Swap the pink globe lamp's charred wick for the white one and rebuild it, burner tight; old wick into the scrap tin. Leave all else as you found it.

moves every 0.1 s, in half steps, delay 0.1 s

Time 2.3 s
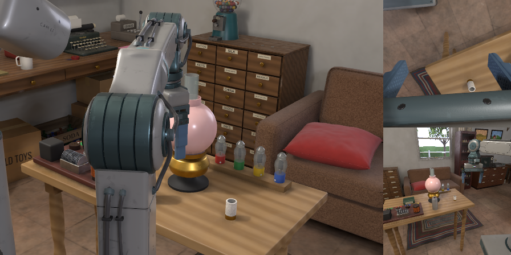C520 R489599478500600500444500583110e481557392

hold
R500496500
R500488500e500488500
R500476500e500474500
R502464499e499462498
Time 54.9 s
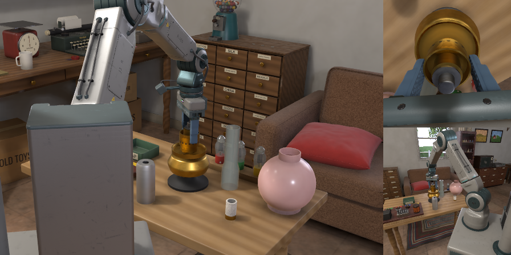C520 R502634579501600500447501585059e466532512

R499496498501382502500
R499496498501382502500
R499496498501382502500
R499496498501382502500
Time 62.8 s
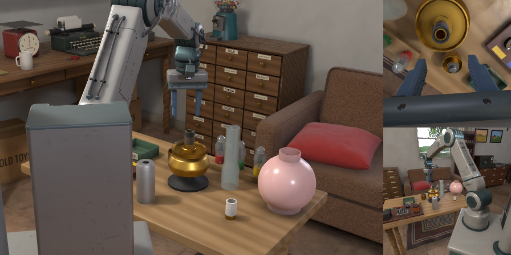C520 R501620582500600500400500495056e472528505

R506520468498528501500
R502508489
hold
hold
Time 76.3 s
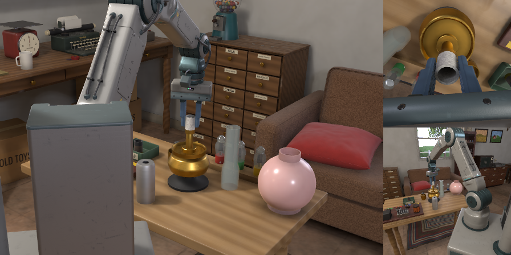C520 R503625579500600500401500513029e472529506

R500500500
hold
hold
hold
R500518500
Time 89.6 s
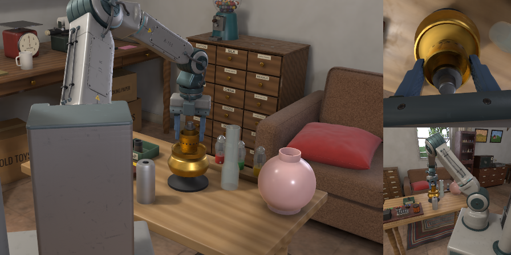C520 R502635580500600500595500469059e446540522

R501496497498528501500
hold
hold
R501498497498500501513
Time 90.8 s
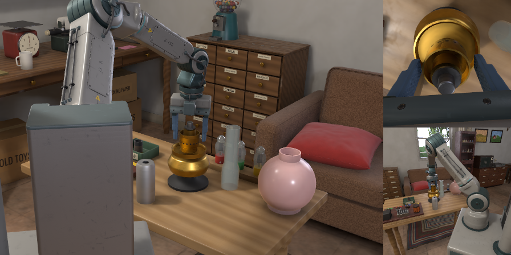C520 R502635579500600500599500510072e449538521

R500498500500382500500
R498498501502382499500
R498500501503382501500
R500500500501382502500
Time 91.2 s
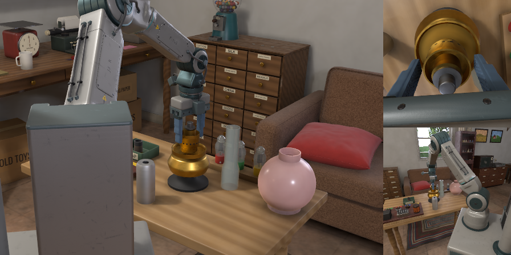C520 R502635580500600500558500582072e456535517

R502500499500382500500
R500500500500382500500
R500500500500382500500
R501500502500382500500
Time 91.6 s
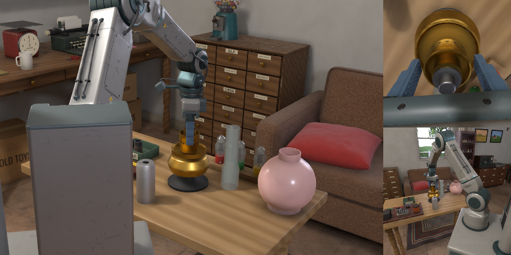C520 R502635579500600500476500597072e463533514

R498500501501382502500
R498498501501384502500
R500498500502384499500
R500500500502382499500
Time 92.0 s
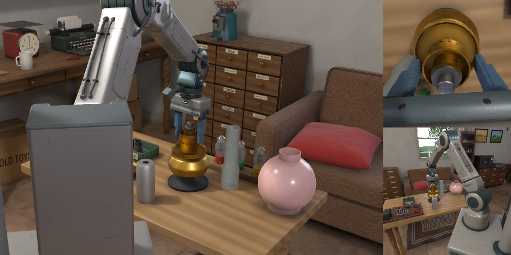C520 R502635580500600500412500547072e469532511

R500500500500382500500
R500500500500382500500
R500500500500382500500
R500500500501382502500
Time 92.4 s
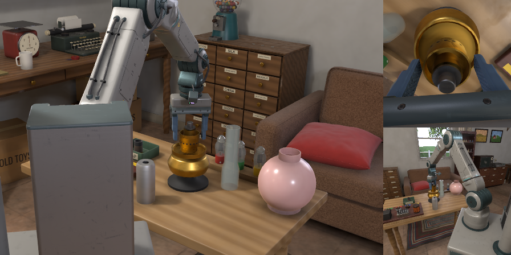C520 R502635580500600500407500464072e475532509

R500500500501382502500
R500500500502382499500
R497500499502382499500
R498500501500382500500
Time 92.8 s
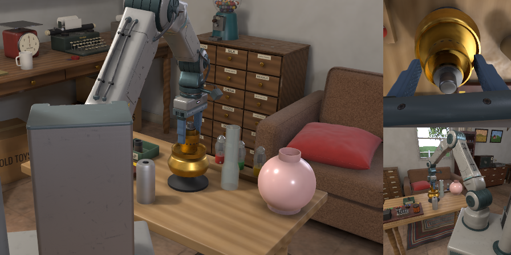C520 R502635580500600500466500406072e481532507

R500500500500382500500
R500500500502384499500
R500500500503384501500
R500500500501382502500
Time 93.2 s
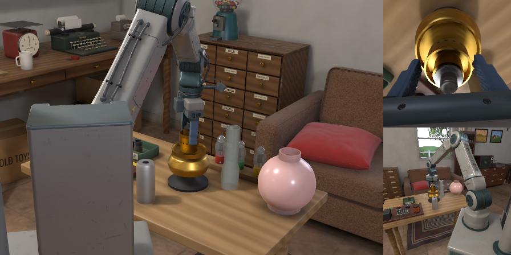C520 R502635580500600500548500412072e487533505

R500500500500382500500
R500500500502390499500
R500500500502430499500
R500500500500472500460
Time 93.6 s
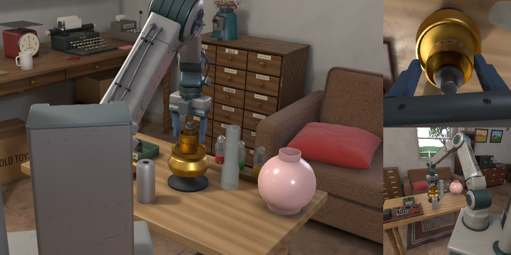C520 R502635580500600500594500466072e493535503

R500498500500496500460
R500500500500500500460
R498500501500500500490
R498500501500508500490
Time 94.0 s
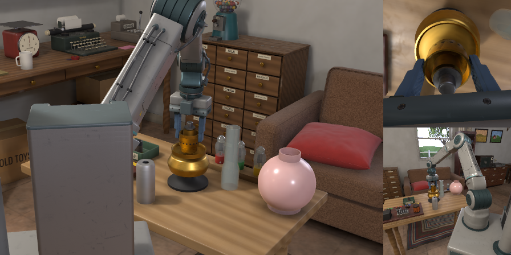C520 R502635580500600500595500468059e493535503

R498500501500548500490
R498500501500592500500
R498500501500614500500
R498500501498618501500
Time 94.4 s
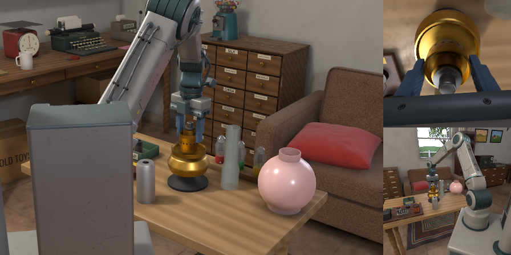C520 R502635580500600500565500424059e489534504

R498500501498618501500
R498500501498618501500
R497500502498618501500
R497500502498618501500
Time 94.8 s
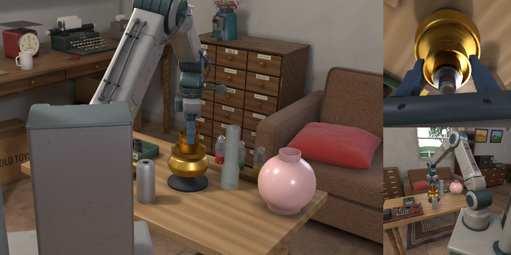C520 R502635579500600501486501401059e482532506

R497500502498620501500
R499500503498620501500
R499500503498618501500
R501500502498618501500
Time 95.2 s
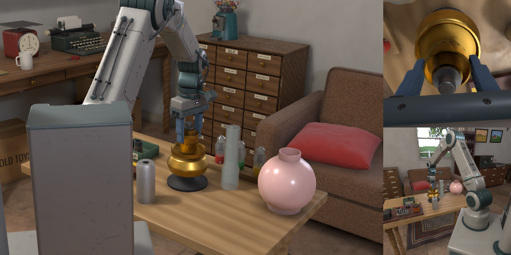C520 R502635580501600501416501445059e476531508

R501500502498618501500
R501500502499620503500
R501500502499620503500
R502500499499618503500
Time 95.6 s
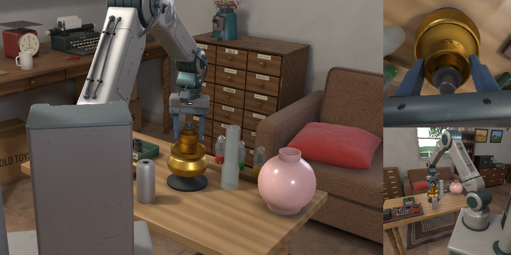C520 R502635580501600500404501527059e469532511

R502500499499618503500
R502500499499618503500
R503500498499618503500
R503500498501618502500
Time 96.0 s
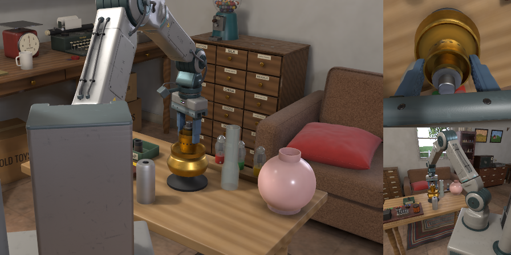C520 R502635580501600500457501590059e463533514

R503500498500620500500
R503500498500620500500
R505500497500618500500
R505500497500618500500
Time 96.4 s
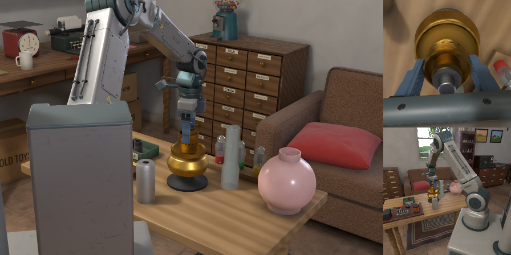C520 R502635580500600500540500592059e457535517

R505500497499618498500
R504500495497618499500
R504500495497618499500
R504500495497620499500
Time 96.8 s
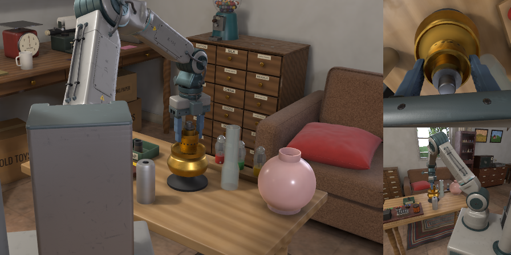C520 R502635580500600500595500531059e450537520

R502500496498620501500
R502500496498610501500
R502500496498570501500
R502500496498528501500
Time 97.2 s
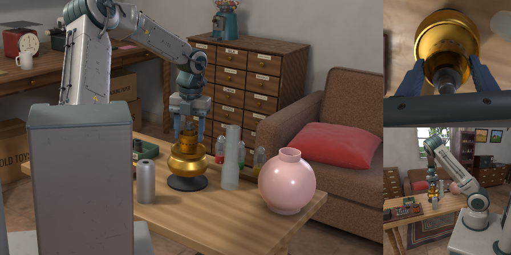C520 R502635580500600501592500460059e444541523

hold
hold
R502500496498500501514
hold
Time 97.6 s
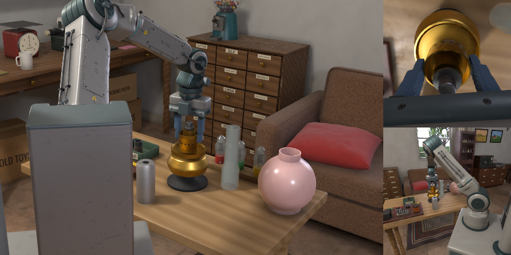C520 R502635580500600500591500458070e444541523

hold
hold
R500500500500492500500
R500500500500452500500
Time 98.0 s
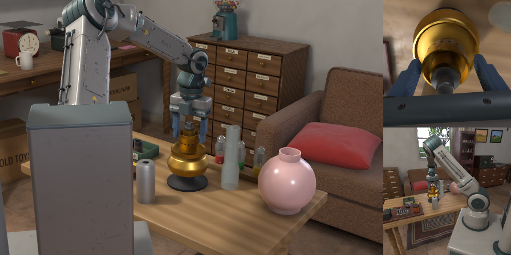C520 R502635580500600500591500459073e445541524

R500500500500408500500
R500498500501386502500
R500498500501382502500
R500500500500382500500
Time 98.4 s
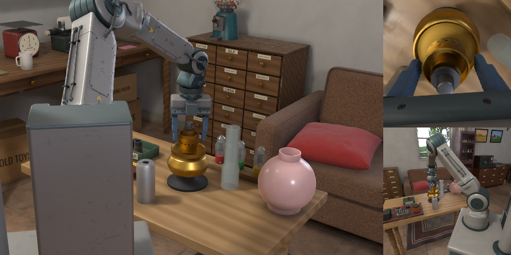C520 R502635580500600500595500531073e451537520

R498500501502382499500
R498500501503382501500
R500500500501382502500
R501500502500382500500
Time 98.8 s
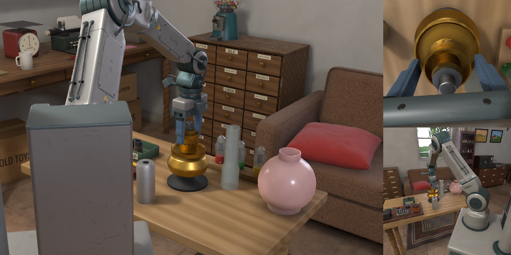C520 R502635580500600500539500592073e457535517

R500500500500382500500
R500498500500384500500
R500498500500384500500
R498500501503382501500
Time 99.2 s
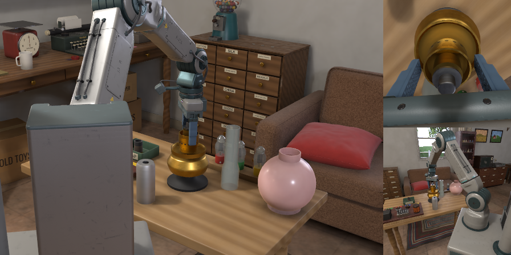C520 R502635580501600500457501590073e464533514

R498500501501382502500
R500500500500382500500
R500500500500382500500
R500500500502382499500
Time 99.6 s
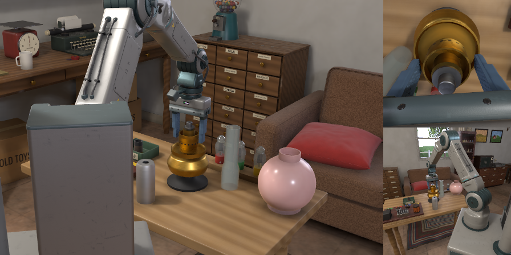C520 R502635580500600500404500527073e470532511

R500498500503382501500
R498500501500382500500
R498500501500382500500
R498502501500382500500
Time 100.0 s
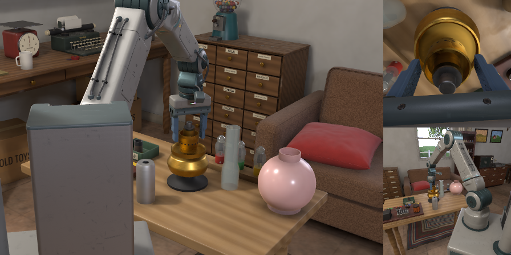C520 R502635580500600500417500445073e476532509

R500500500502384499500
R500500500503384501500
R500498500501382502500
R500500500500382500500
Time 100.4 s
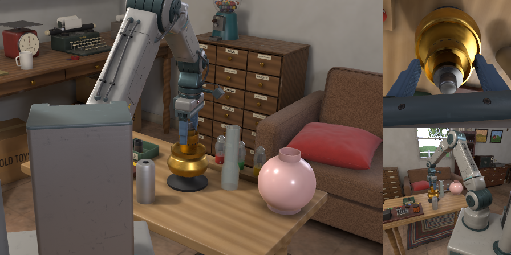C520 R502635580499600500486500401073e482533507

R500500500502382499500
R500500500502382499500
R500500500500382500500
R498500501500382500500
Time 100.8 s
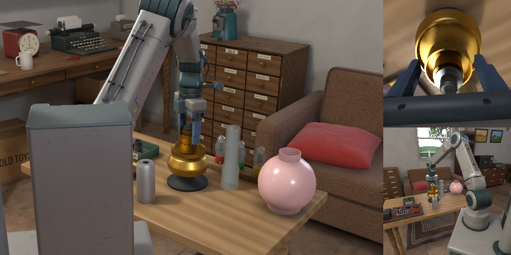C520 R502636580500600500566500424073e489534505

R498500501502390499500
R500500500502430499500
R500500500500472500460
R500500500500496500460
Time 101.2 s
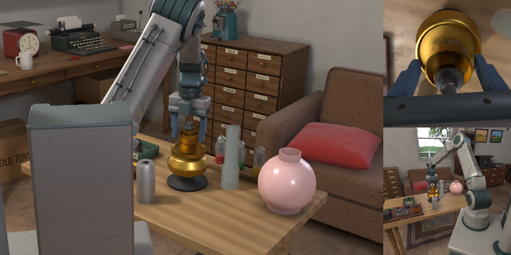C520 R502636580500600500595499468059e493535503

R500500500501502502460
R500500500501502502490
R500500500501508502490
R500500500501548502490
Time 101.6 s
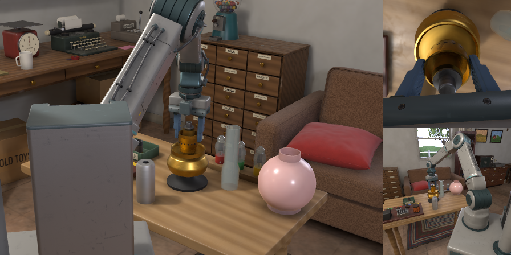C520 R502636580500600500594500466058e493535504

R498500501499590503500
R498502501499614503500
R498502501499618503500
R498502501499618503500
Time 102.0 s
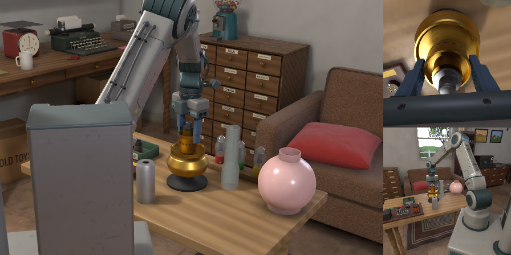C520 R502636580500600500547500412058e487534505

R497502502498618501500
R497502502498618501500
R498502504498618501500
R498502504498618501500
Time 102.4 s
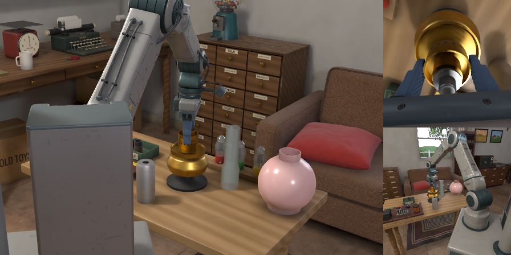C520 R502635580500600500465500406058e480532507

R499504503498618501500
R501504502498618501500
R501504502498618501500
R501504502498618501500
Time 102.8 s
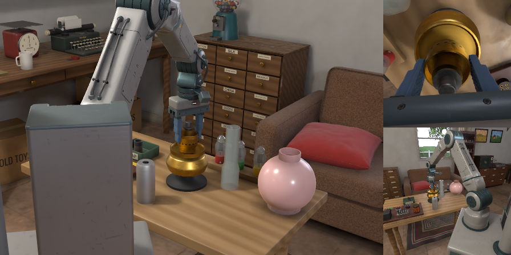C520 R501635580501600501406501465058e474532510

R502504503499618503500
R504504502499618503500
R503506501499618503500
R503506498499618503500
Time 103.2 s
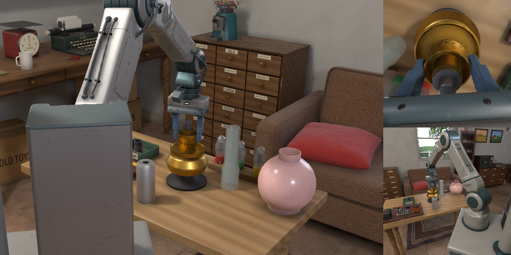C520 R501635581501600500412501547058e467532512

R503506498499620503500
R505506497499620503500
R505506497499618503500
R505506497499618503500
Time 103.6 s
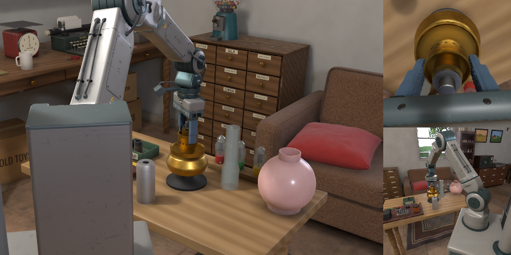C520 R501635581501600500477500597058e461534515

R507506496498618501500
R507508496498620501500
R506508494498620501500
R506508494497618499500
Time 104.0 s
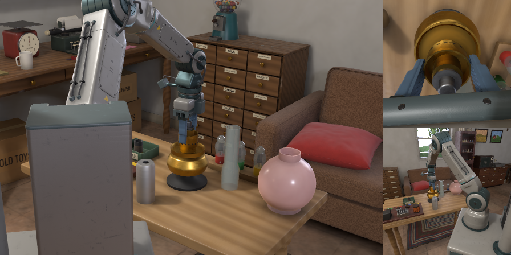C520 R501635581500600500558500581058e455536519

R506508494497618499500e475514516
R505508492497620499500
R505508492497620499500
R505508492497618502500
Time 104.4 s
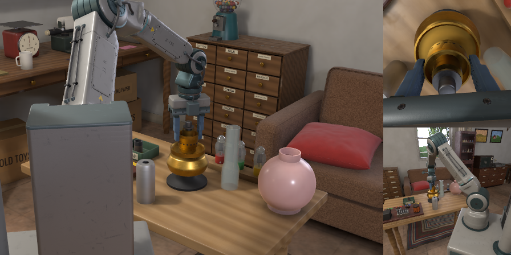C520 R501635581500600501600500509058e449539521

R505508492497610502500
R503508493497572502500
R500508496498530501500
hold
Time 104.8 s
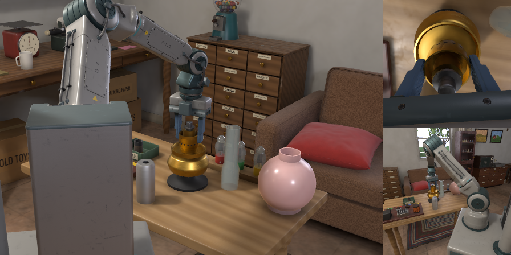C520 R502635581500600501591500459058e445541524

hold
R496508498498502501527
hold
hold
